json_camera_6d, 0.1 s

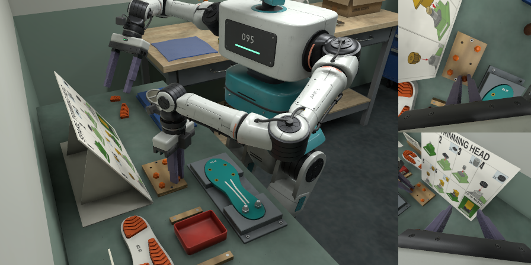R -270 -152 1154, -29 96 5, -85 -28 44, 76. L -64 128 1016, 1 83 55, 54 -47 70, 16. Base. Camera 702, -1 -83 -55
{"right": {"position": [-0.270, -0.152, 1.154], "rotation": [-0.431, -0.084, -0.898, -0.854, -0.283, 0.437], "gripper": 0.076}, "left": {"position": [-0.064, 0.128, 1.016], "rotation": [-0.841, -0.291, 0.456, 0.541, -0.471, 0.696], "gripper": 0.016}, "base": [0.000, 0.000, 0.000]}

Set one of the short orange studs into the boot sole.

{"right": {"position": [-0.270, -0.153, 1.154], "rotation": [-0.431, -0.085, -0.898, -0.854, -0.283, 0.437], "gripper": 0.076}, "left": {"position": [-0.064, 0.105, 1.001], "rotation": [-0.893, -0.240, 0.381, 0.450, -0.499, 0.740], "gripper": 0.000}, "base": [0.000, 0.000, 0.000]}
